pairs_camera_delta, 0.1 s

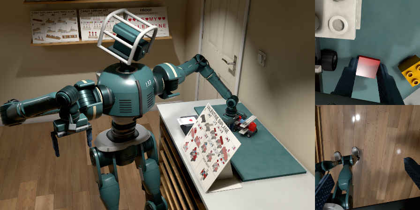R -305 156 1252, -1 89 46, -85 23 -47, 110. L 433 165 2093, -1 89 45, -75 29 -59, 31. Base. Camera 1136, 1 -89 -46

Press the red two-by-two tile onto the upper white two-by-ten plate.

R: position x=+0 y=+0 z=+0 | L: position x=+0 y=-31 z=-16 grip=-10
